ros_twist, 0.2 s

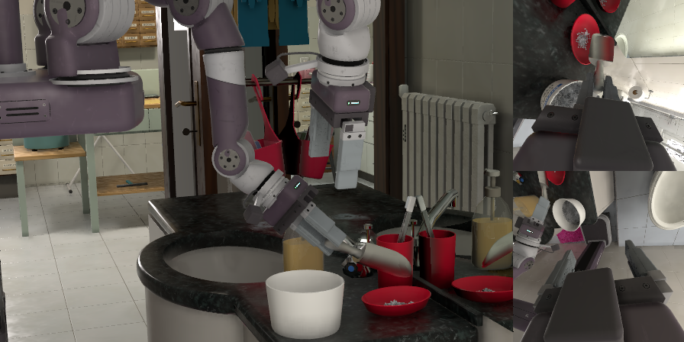R 361 -383 1183, 0 28 -96, 0 -96 -28, 94. L 451 -149 1005, 66 -37 -65, 24 -72 65, 21. Camera -69 -1475 1377, 28 95 -17, 96 -29 -3

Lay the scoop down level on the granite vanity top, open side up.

right_twist: {linear: {x: 0.000, y: 0.000, z: 0.000}, angular: {x: 0.00, y: 0.00, z: 0.00}}
right_gripper: {position: 0.094}
left_twist: {linear: {x: -0.013, y: 0.004, z: 0.001}, angular: {x: 0.46, y: -0.31, z: -0.23}}
left_gripper: {position: 0.000}
